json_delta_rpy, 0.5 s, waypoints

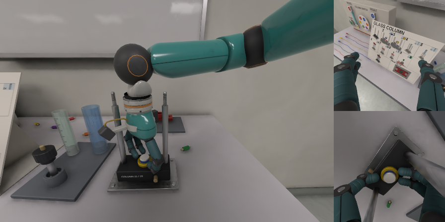R 396 -171 827, 1 -2 -100, 100 2 1, 37, tips 0 -29 129, 12 24 130, -12 25 130. L 582 292 1103, 83 -14 -53, -17 -98 -1, 126, tips 0 75 145, 12 -74 147, -12 -74 147. Base. Head -41 21. Camera 178 -61 1059, 71 -61 -36, -65 -76 0

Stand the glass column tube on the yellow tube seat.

{"right": {"position": {"x": -0.3, "y": -0.8, "z": 32.4}, "rotation": {"roll": -0.3, "pitch": -0.4, "yaw": 0.0}, "grip": 0.30, "thumb": {"thumb_x": 0.0, "thumb_y": 0.6, "thumb_z": 0.1}, "index": {"index_x": 0.0, "index_y": 1.9, "index_z": 0.8}, "middle": {"middle_x": 0.0, "middle_y": 1.3, "middle_z": 0.5}}, "left": {"position": {"x": -1.5, "y": -33.3, "z": -14.0}, "rotation": {"roll": -0.1, "pitch": -0.2, "yaw": -2.1}, "grip": 0.86, "thumb": {"thumb_x": 0.0, "thumb_y": -12.3, "thumb_z": 0.2}, "index": {"index_x": 0.0, "index_y": 12.5, "index_z": 0.2}, "middle": {"middle_x": 0.0, "middle_y": 12.5, "middle_z": 0.2}}, "head": {"pan": 0.1, "tilt": 0.0}}
